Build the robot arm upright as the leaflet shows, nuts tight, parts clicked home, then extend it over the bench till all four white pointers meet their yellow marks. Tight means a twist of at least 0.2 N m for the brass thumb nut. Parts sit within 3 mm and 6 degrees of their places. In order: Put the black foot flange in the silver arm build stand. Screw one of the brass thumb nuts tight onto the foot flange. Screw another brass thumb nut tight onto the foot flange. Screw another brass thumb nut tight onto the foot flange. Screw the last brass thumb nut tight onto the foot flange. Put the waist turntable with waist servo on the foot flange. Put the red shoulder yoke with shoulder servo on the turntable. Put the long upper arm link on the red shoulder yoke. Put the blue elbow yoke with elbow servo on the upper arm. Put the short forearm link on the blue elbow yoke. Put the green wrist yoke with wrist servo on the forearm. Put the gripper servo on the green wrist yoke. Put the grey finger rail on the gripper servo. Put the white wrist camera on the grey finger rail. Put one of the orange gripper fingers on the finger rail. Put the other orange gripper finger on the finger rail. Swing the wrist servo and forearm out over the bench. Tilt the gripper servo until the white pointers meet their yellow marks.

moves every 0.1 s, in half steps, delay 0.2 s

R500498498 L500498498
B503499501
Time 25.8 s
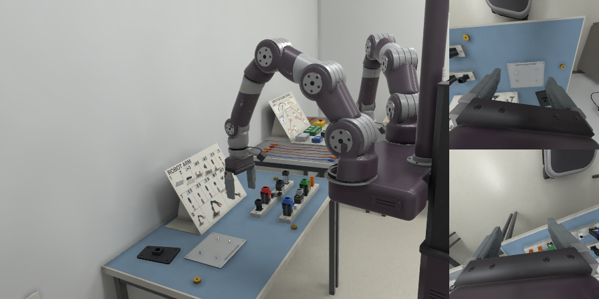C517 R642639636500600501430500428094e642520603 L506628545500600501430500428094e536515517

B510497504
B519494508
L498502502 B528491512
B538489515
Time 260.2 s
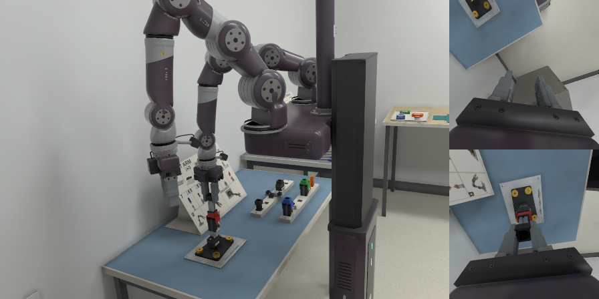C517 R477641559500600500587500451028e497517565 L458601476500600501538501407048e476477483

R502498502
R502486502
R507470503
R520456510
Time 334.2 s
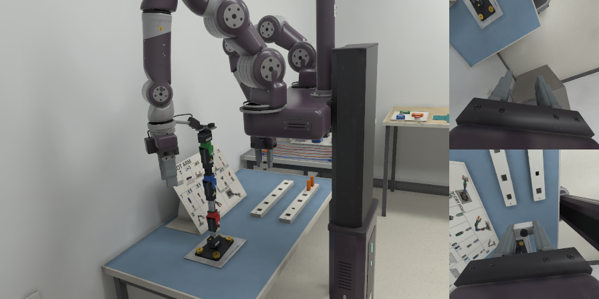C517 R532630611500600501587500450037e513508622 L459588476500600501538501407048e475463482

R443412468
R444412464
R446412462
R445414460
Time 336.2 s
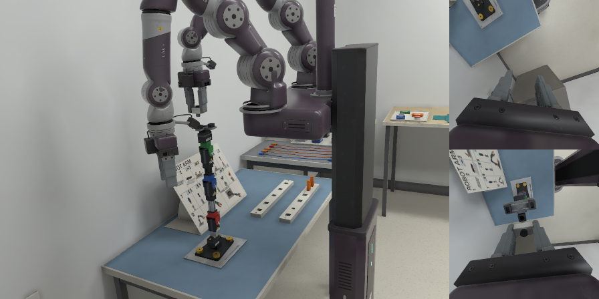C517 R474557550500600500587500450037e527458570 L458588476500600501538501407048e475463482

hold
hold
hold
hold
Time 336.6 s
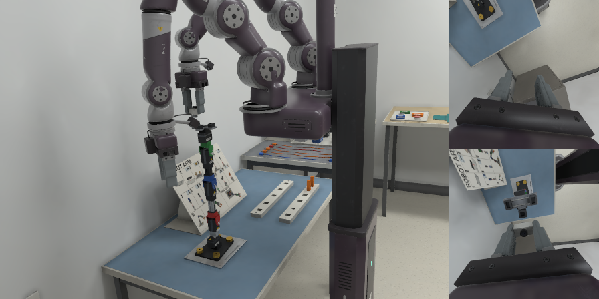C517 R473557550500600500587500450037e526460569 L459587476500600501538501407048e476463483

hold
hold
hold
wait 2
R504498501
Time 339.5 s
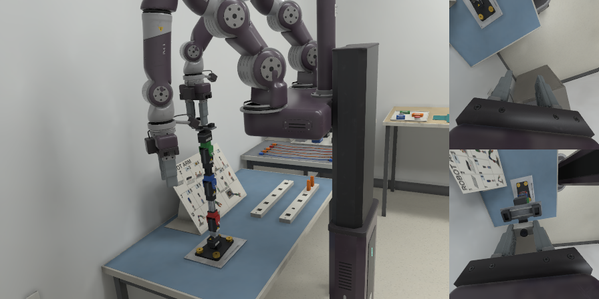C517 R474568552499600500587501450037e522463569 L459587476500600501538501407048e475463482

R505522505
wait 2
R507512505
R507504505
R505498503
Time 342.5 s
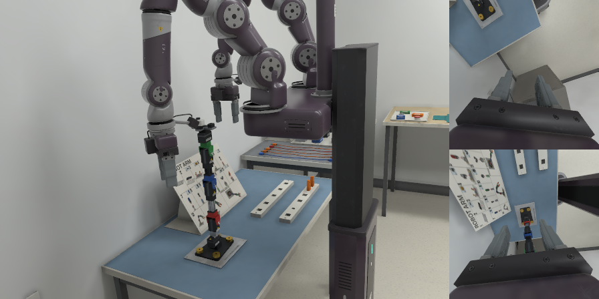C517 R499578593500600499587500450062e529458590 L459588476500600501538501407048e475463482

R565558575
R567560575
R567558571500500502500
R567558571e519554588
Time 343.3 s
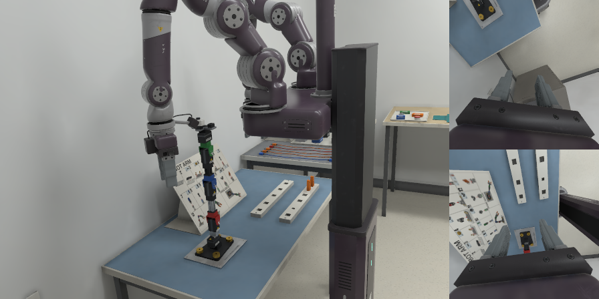C517 R526603625500600499587500450062e528477624 L458588476500600501538501407048e475463482

R569566562
R571566560
R571568560
R570568558
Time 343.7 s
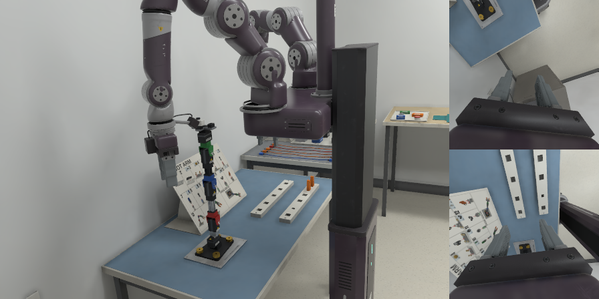C517 R540617638499600499587500450062e539490642 L459587476500600501538501407048e475463482

R572568555
R574570555
R571570551
R571572549
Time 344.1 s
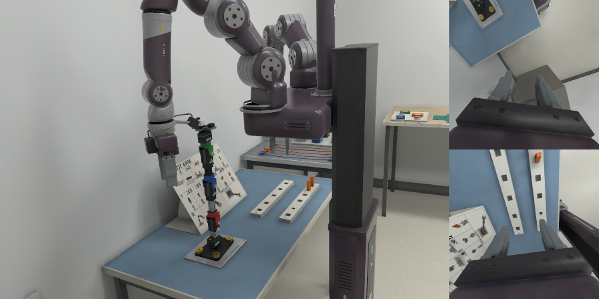C517 R554630649499600499587500450062e556505654 L459587476500600501538501407048e475463482

R571572549
R570574546
R570576544
R567582540e554590483 Le500498500
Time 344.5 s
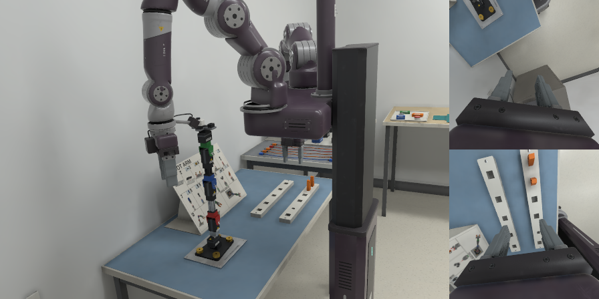C517 R571647662500600499587500450062e571521659 L459587476500600501538501407048e475463482

R560584535e546594477 Le498500500
R548586525
R533584514
R515566505
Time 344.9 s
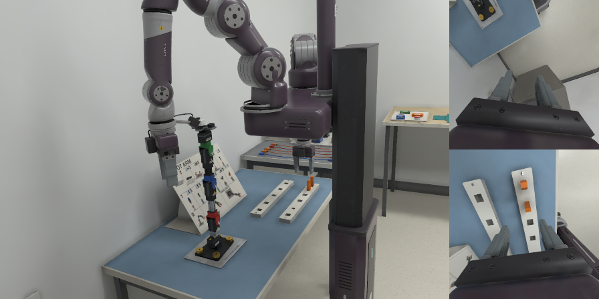C517 R585665670500600499587500450062e583539657 L459587476500600501538501407048e475463482

R506546501
R502522500
R500506498
hold
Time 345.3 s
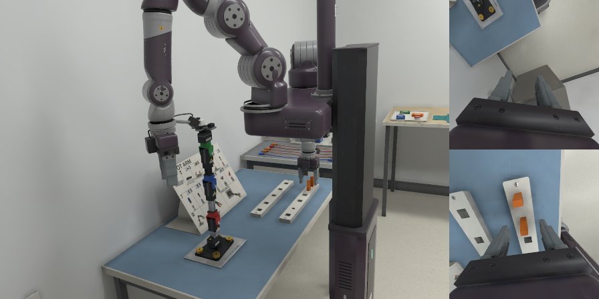C517 R589679673500600499587500450062e585555652 L459587476500600501538501407048e475463482

hold
hold
hold
hold
R498500498
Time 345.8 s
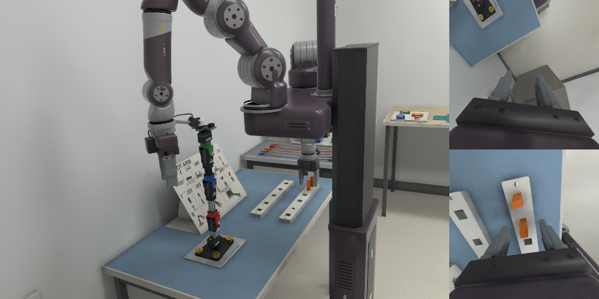C517 R589680672500600500587500450062e585556652 L459587476500600501538501407048e475463482

hold
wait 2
R500498500500500500460
R500498500500500500460
R500498498500500500460
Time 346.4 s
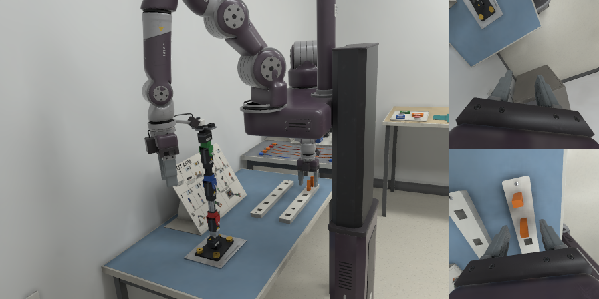C517 R589680672500600500587500450062e585557652 L459587476500600501538501407048e475463482

R502498498500500500478
hold
hold
hold
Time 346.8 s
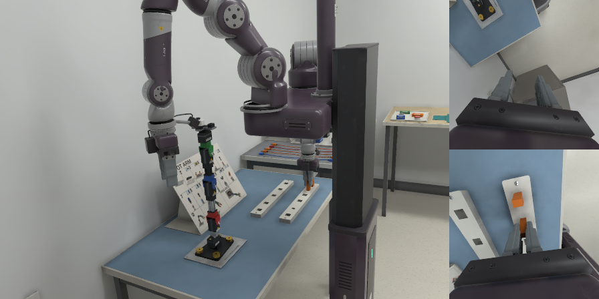C517 R589680672500600500587500450013e585556652 L459587476500600501538501407048e475463482

hold
R500486500
R500472498
R495452495
R488434492
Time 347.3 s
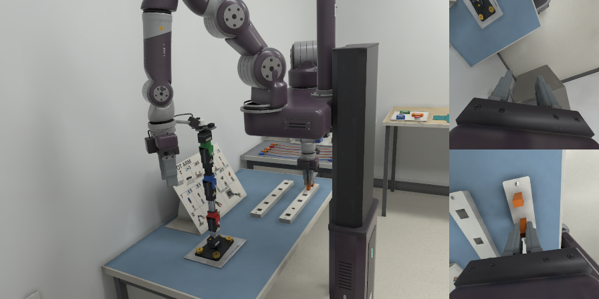C517 R589678672500600500587500450013e585555652 L459587476500600501538501407048e475463482

R473418487
R457408480
R446406472
R438412465
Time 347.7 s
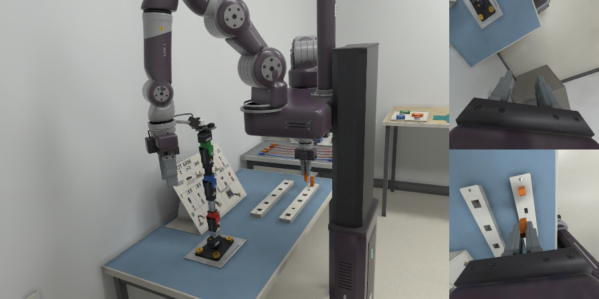C517 R585664671500600501587500450013e584541656 L459587476500600500538501407048e475463482

R434416462
R433420458
R430424456e433424493 Le500502500
R430428454
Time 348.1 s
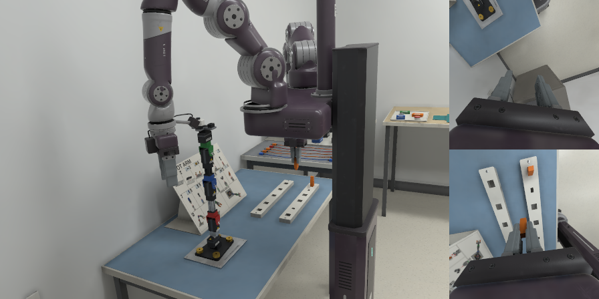C517 R573647665500600501587500450013e573521657 L459587476500600500538501407048e475463482

R429428451
R429430449
R431432448
R431432446
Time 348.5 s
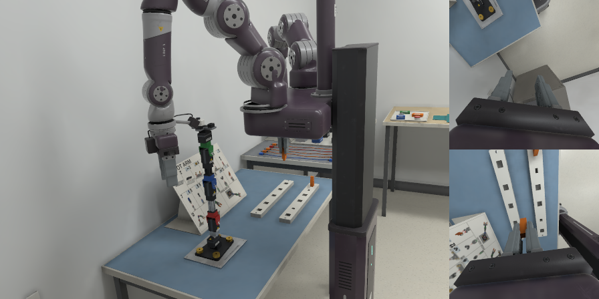C517 R556629654501600501587500450013e558504653 L459587476500600500538500407048e475463482

R430434444
R430436444
R432438442
R431436440
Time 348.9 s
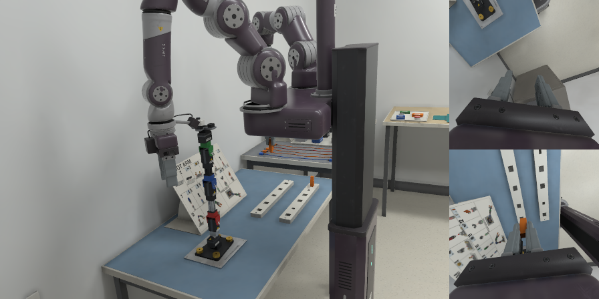C517 R541615642500600501587500450013e543490642 L459588476500600500538501407048e475463482

R433438440e450442432 Le502500500
R433438438e455442427
R435442437e467448425 Le500500498
R437442437e480452418
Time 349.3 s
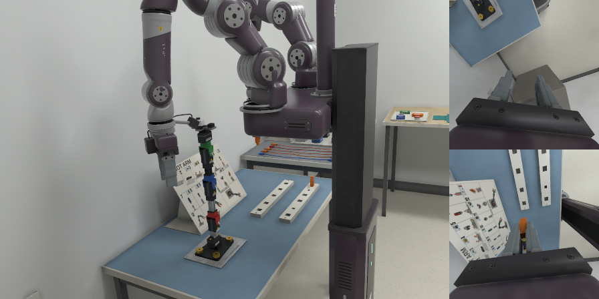C517 R525602629500600501587500450013e532477626 L458587476500600500538501407048e475463482

R434440433
R432438432
R435442429
R435444429498500500500
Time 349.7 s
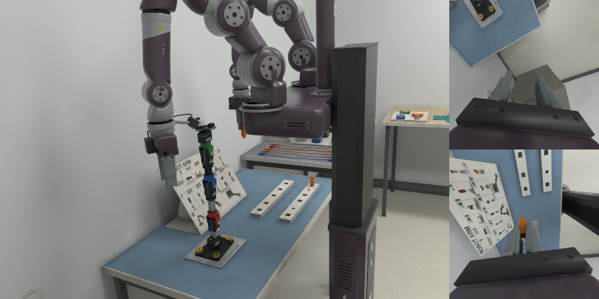C517 R511589616500600501587501450013e527466610 L458588476500600500538501407048e475463482

R437444429
R438444424
R438444422
R440444422
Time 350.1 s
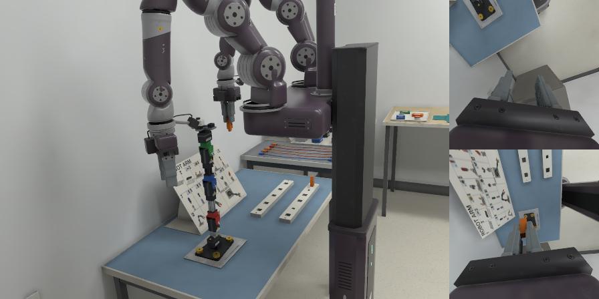C517 R497577600500600501587501450013e528459595 L458588476500600501538501407048e475463482

R442444420
R444446419
R444448419
R448450418
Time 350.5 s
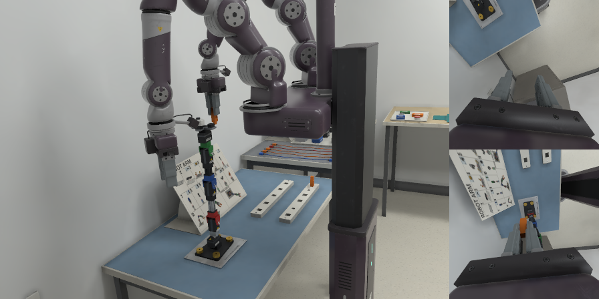C517 R484566584500600501587501450013e530456585 L458588476500600501538501407048e475463482

R451452418
R456456421500500500500
R468468441
R480480461498500500500
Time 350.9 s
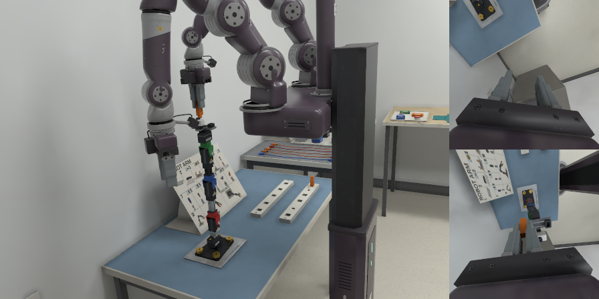C517 R473555567500600501587500450013e528456578 L458588476500600501538501407048e475463482

R495490483
R501496496
hold
hold
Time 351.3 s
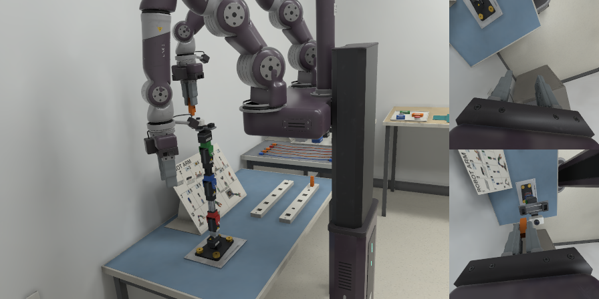C517 R469552559500600500587500450013e526458574 L458588476500600501538501407048e475463482

hold
hold
hold
R504498501
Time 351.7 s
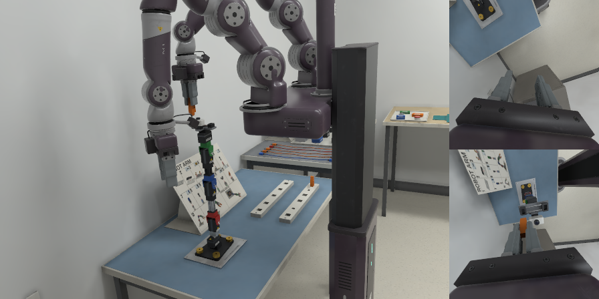C517 R469552559500600500587500450013e526458574 L459588476500600501538501407048e475463482

hold
hold
R504498501
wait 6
R507502505
R508506509
R511510512
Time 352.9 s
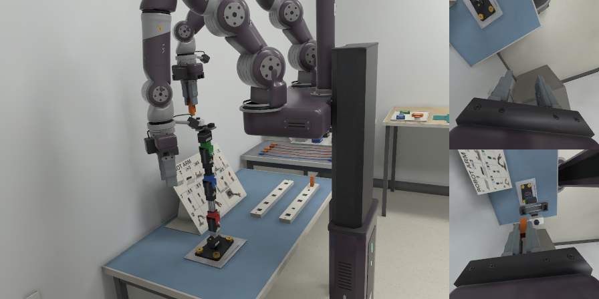C517 R469552559500600500587500450013e526458574 L459588476500600501538501407048e475463482

R513514514
R511518512
R507518507
R505520503
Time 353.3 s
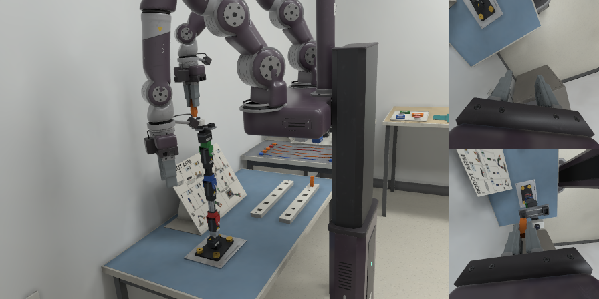C517 R471554561500600500587500450013e526458575 L458588476500600501538501407048e475463482

R502520502
R502516502
R504510499
R504504501
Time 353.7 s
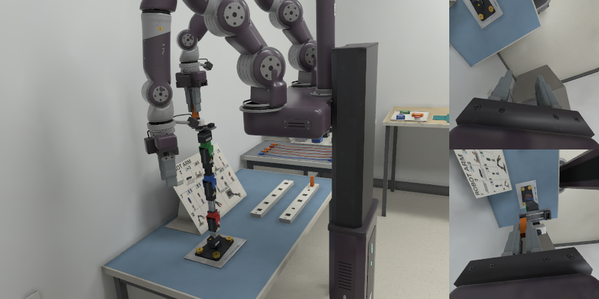C517 R471559562500600500587500450013e524459574 L458588476500600501538501407048e475463482

hold
hold
hold
R502502500
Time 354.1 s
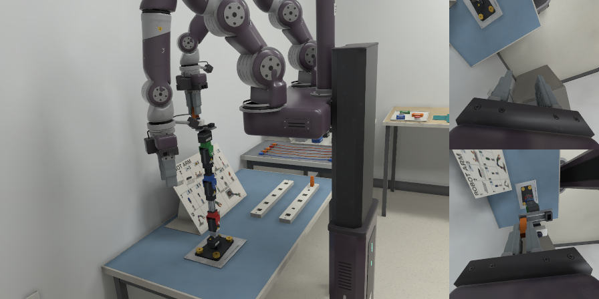C517 R471561562500600500587500450013e524460574 L459588476500600501538501407048e475463482

R502506500
R504510501
R504514501
R504518501
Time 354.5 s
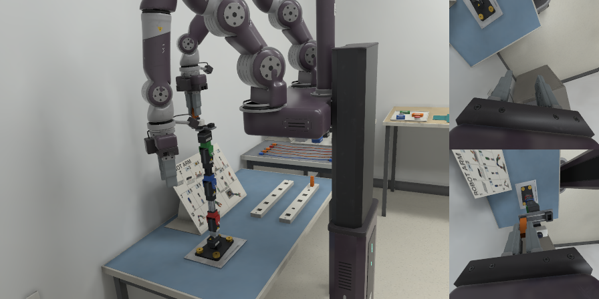C517 R471562562500600500587500450013e523460574 L458588476500600501538501407048e475463482

R506522501
hold
R507522503
hold
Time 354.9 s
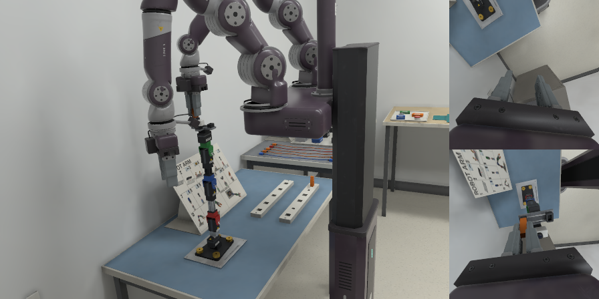C517 R471562562499600500587501450013e523461574 L459587476500600501538501407048e475463482

hold
R507512503
R507504503
R504498501
R504492501
hold
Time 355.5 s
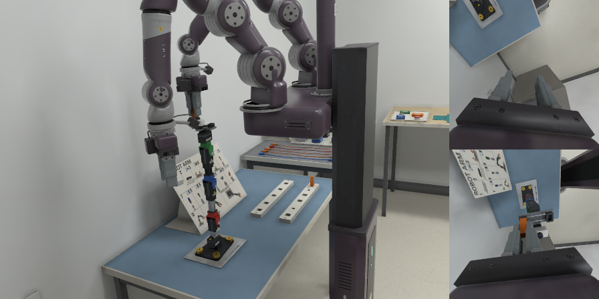C517 R471562562500600500587500450013e523461574 L459588476500600501538501407048e475463482

hold
R504494501500500500532
R504496501
R504500501
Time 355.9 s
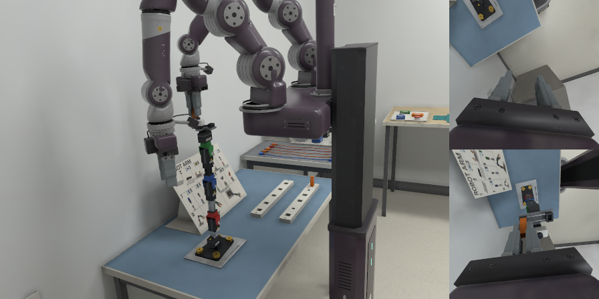C517 R471562562500600500587500450016e524460574 L458588476500600501538501407048e475463482

R502500502
R502488502
R505476503
R514478520
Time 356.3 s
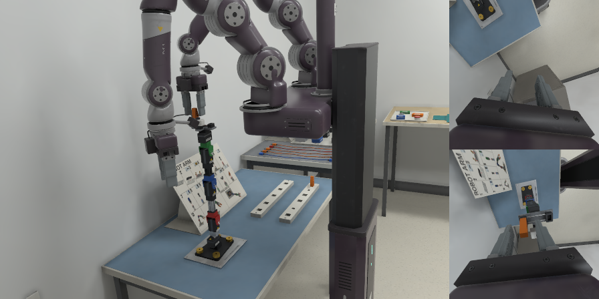C517 R471561562500600500587500450045e523460574 L459588476500600501538501407048e475463482

R526492540
R539514564
R548532580
R555544585
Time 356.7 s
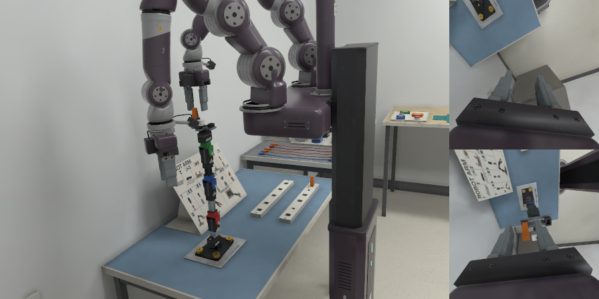C517 R474559568500600500587500450045e527457577 L459588476500600501538501407048e475463482

R557548585
R559550582
R560552580
R562554580
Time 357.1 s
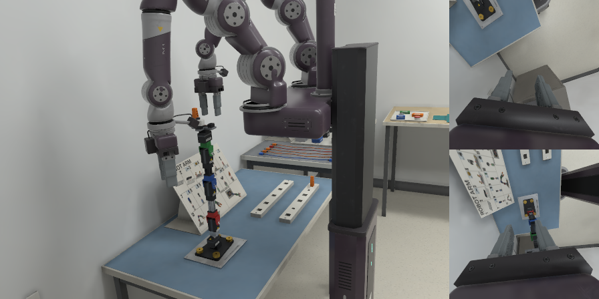C517 R485568586499600500587500450045e529457585 L459588476500600501538501407048e475463482

R562554578
R563556575e482522554 Le502500500
R565556573
R565558573
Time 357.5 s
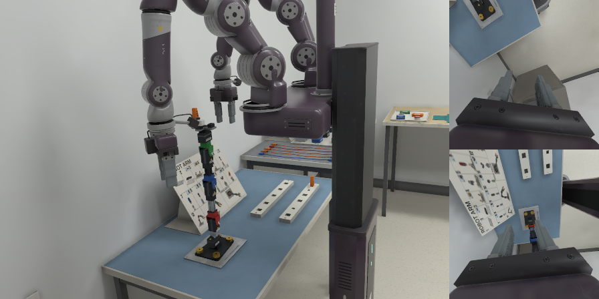C517 R496579600500600500587500450045e528460594 L459588476500600501538501407048e475463482

R565558573
R569560572500500500500
R568558568
R570560568e504552593 Le502500500
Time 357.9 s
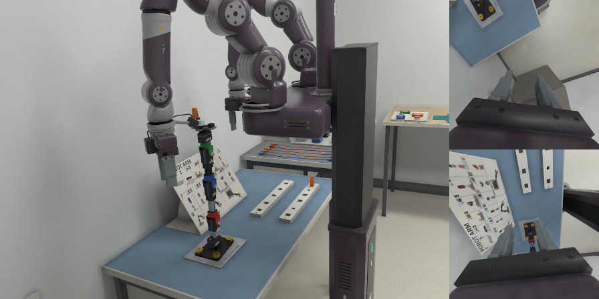C517 R510593618500600500587500450045e525467609 L458588476500600501538501407048e475463482

R570560566e511556598 Le502500500
R568562566e530560592
R566560565e542560581
R571562564e550564580
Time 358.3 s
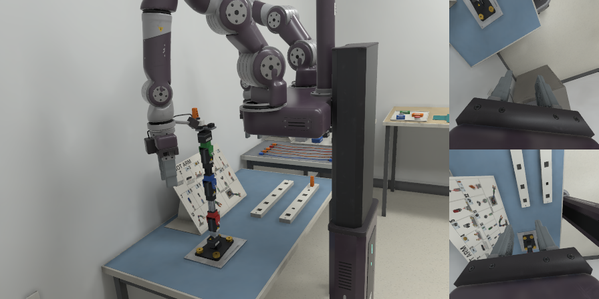C517 R525606632500600499587500450045e526478628 L458588476500600501538501407048e476464482

R571562562e558564576 Le496498501
R571562560
R571562560
R572564557
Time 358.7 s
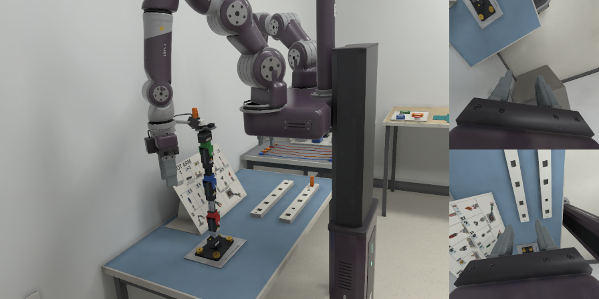C517 R539619646500600499587500450045e538491646 L459587476500600501538501407048e476464483

R570562556
R572564555
R574564555
R573564551
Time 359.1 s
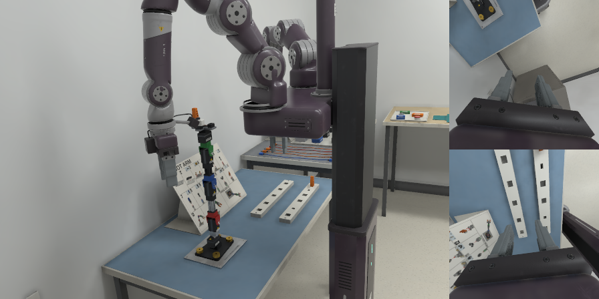C517 R555633658500600499587500450045e553504657 L459587476500600501538501407048e476464482

R573566551
R575568549
R575568549
R574568547
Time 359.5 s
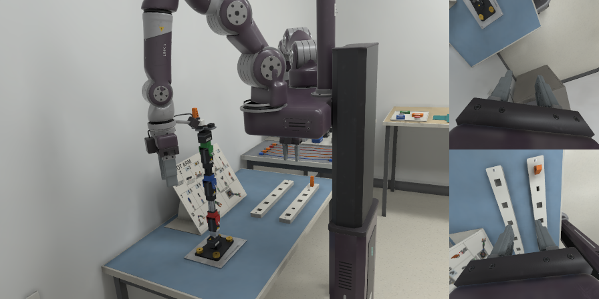C517 R570647670500600499587500450045e569519662 L459587476500600501538501407048e476464482

R574570547
R573570543502500500500
R570572535
R554570524
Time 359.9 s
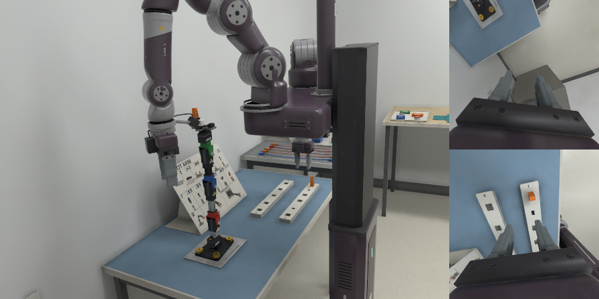C517 R586662679500600499587500450045e582535661 L459587476500600501538501407048e476464482

R531564514
R516552507
R504540501
R500522500
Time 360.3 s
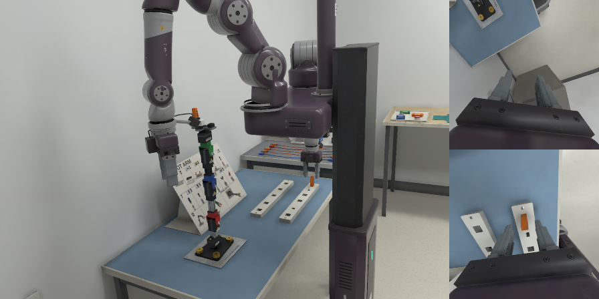C517 R596676684499600499587500450045e589555655 L459587476500600501538501407048e476464482

hold
hold
hold
hold
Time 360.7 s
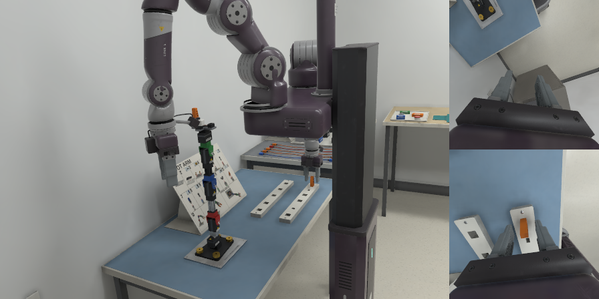C517 R596680684500600500587500450045e588562652 L459587476500600501538501407048e476464482

hold
R498500498
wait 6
R500498498500500500460
R502498498500500500460
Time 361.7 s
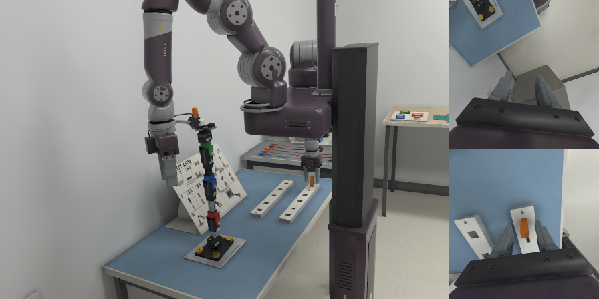C517 R596680684500600500587500450045e588562652 L459587476500600501538501407048e476464482

R502498500500500500460
R502498500500500500484
hold
hold
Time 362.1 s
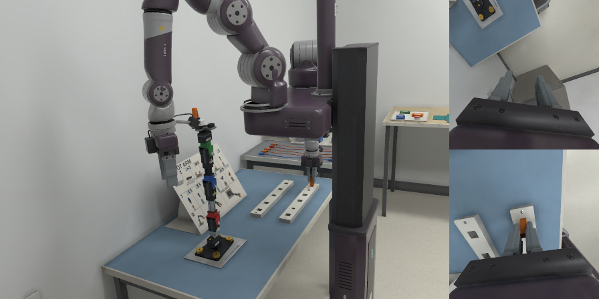C517 R596680684500600500587500450013e588562652 L459587476500600501538501407048e476464482

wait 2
R500488498
R498474498
R489454494
R477440486
R461428477
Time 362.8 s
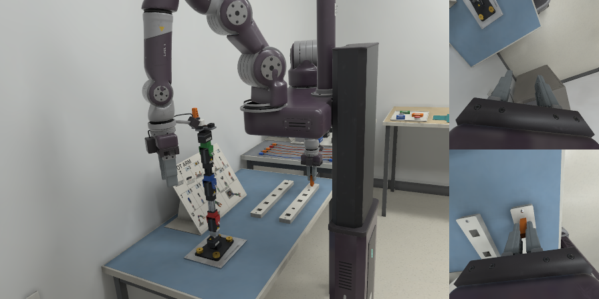C517 R596678684500600500587500450013e588558653 L459587476500600501538501407048e476464482

R445420468
R437416461
R435418458
R436422453
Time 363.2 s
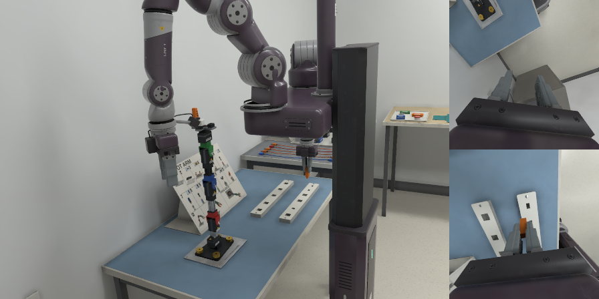C517 R590666681501600501587500450013e584540660 L459587476500600500538501407048e476464482

R436422451
R437422449
R439426449
R439426447
